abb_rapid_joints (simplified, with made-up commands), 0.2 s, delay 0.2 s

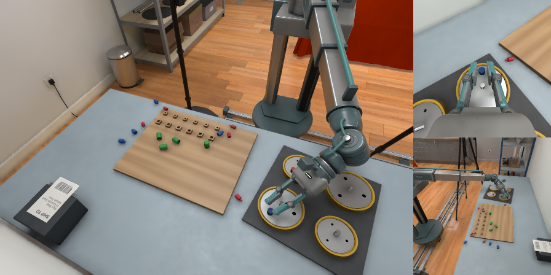R joints -15 84 222 225 -58 -57 -103, 1072 110 59, 66 -56 -50, -64 -77 0, 20. Torso joints 628. Base. Camera 1369 97 633, -58 -32 -75, -41 91 -7
MoveAbsJ [-15.2,84.0,221.5,225.4,-57.8,-57.0,-103.5], v10, fine, tool0;
g_MoveTo 19.6;
Set_torso [627.8];
Set_base [0.0,0.0,0.0];

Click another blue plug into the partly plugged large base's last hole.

MoveAbsJ [-10.1,88.2,195.7,199.6,-37.2,-58.8,-122.4], v600, fine, tool0;
Set_base [0.0,0.2,0.0];
